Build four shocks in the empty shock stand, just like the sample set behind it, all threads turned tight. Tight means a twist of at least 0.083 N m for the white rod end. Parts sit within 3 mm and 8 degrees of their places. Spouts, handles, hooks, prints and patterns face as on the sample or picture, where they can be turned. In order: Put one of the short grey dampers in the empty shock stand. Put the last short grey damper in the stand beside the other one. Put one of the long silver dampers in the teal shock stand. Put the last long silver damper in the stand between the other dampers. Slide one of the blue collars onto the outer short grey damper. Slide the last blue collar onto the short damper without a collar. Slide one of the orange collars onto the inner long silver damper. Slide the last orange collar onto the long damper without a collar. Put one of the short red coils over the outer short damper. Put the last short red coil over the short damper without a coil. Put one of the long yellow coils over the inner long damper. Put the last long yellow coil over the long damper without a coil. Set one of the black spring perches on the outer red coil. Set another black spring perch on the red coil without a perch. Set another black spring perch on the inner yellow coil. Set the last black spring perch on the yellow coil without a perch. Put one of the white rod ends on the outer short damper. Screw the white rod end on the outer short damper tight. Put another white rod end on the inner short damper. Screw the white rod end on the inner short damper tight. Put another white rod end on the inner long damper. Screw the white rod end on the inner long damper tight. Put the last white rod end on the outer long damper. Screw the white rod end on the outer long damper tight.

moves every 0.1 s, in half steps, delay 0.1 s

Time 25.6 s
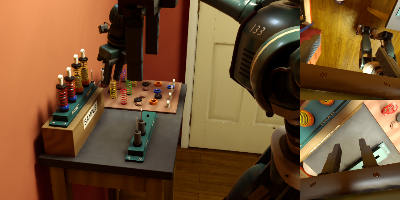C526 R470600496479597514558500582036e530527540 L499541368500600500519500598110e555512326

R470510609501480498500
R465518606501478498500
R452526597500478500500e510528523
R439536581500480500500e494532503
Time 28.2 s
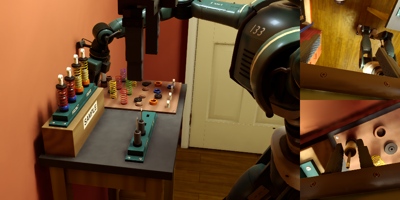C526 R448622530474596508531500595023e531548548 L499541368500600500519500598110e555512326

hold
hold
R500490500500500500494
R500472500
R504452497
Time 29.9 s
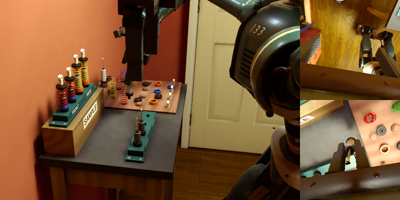C526 R486607506474596508531500595019e545532559 L499541368500600500519500598110e555512326

R565530444
R550528456
R534526470
R520518483
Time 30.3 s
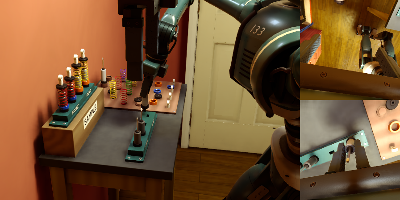C526 R498613496475596508531500595019e542532556 L499541368500600500519500598110e555512326

R508508493
hold
hold
R501510498
R501518498
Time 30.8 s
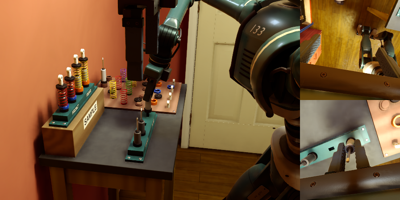C526 R500614495475597508531500595019e540533555 L499541368500600500519500598110e555512326

R501522498
R501518498
R500510500
hold
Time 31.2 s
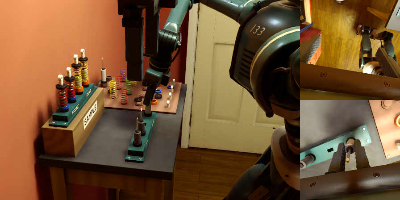C526 R500618494475596508531501595019e539535555 L499541368500600500519500598110e555512326

R500502500
hold
R500502500500500500517
hold
hold
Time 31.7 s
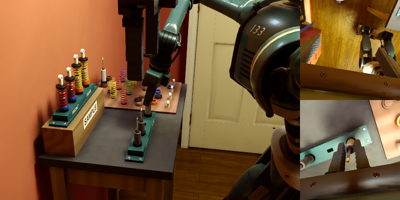C526 R500619494475596508531501595019e539535555 L499541368500600500519500598110e555512326

hold
R500496500
R500480500500502500500
R494462503500504500500e511472501
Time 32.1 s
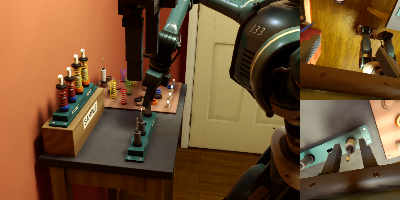C526 R500619494475597508531501595036e539535555 L499541368500600500519500598110e555512326

R477452517500508500500e514472503
R458450532500512500500
R439456552500516500500
R430464565500518500500
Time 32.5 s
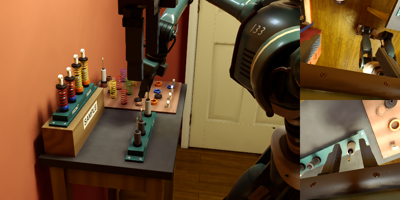C526 R496610498475596509536501593036e542530556 L499541368500600500519500598110e555512326

R428474577500518500500
R434482583500518500500
R441490591500518500500
R448496595500518500500
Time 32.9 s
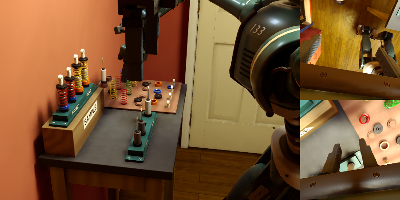C526 R481604513477597512548501588036e545531558 L499541368500600500519500598110e555512326

R452502599502518501500e509508509
R457506599502518501500
R457508599502518501500
R457514599500518500500
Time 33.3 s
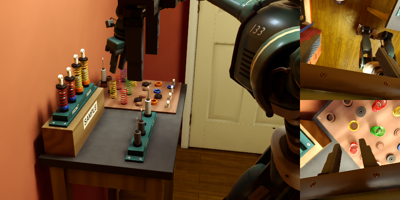C526 R470604533479597515559500581036e546534561 L499541368500600500519500598110e555512326

R453518598500518500500
R453522595500518500500
R455522585502516501500
R460524572502514501500
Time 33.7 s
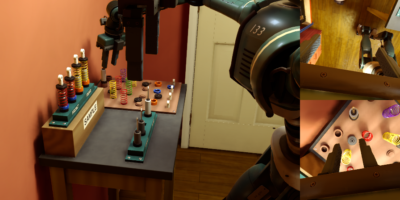C526 R461607554482597517569500572036e543539560 L499541368500600500519500598110e555512326

R469524551502510501500
R479522532502508501500
R491512513
hold
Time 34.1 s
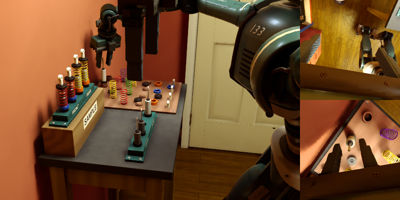C526 R454612565483597519575500566036e537545555 L499541368500600500519500598110e555512326

hold
R498500499
hold
hold
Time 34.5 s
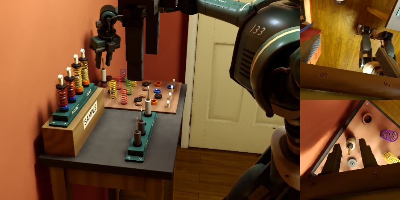C526 R454613566483596520575500566036e537545555 L499541368500600500519500598110e555512326

R500512500
R498526499498500499500
R498536499
R498538499
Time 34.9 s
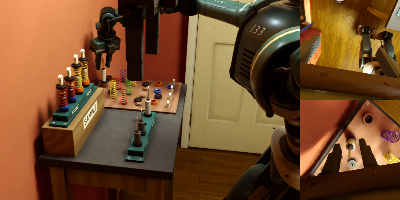C526 R454615566483597520575500566036e537546555 L499541368500600500519500598110e555512326

R500532500
R500524500
hold
R502504501
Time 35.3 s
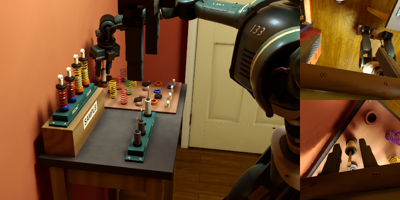C526 R453622566483597519575500566036e536550554 L499541368500600500519500598110e555512326

hold
hold
R500500500500500500479
hold
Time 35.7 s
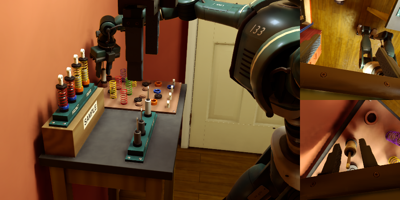C526 R454623566483597519575500566036e536550554 L499541368500600500519500598110e555512326

hold
hold
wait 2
R500496500500500500494
R500478500
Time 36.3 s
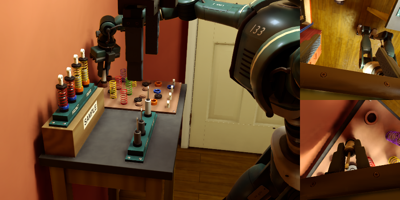C526 R454623566483597519575500566019e536550554 L499541368500600500519500598110e555512326

R501458498
R503440490e512462504
R508432477
R520434449500500500500
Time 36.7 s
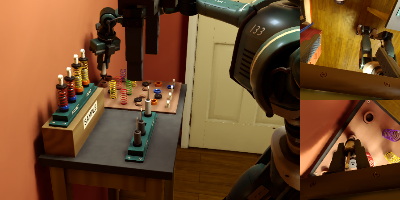C526 R454613564483597519575500566019e537546555 L499541368500600500519500598110e555512326

R532446422
R537460404
R539474396
R541484393
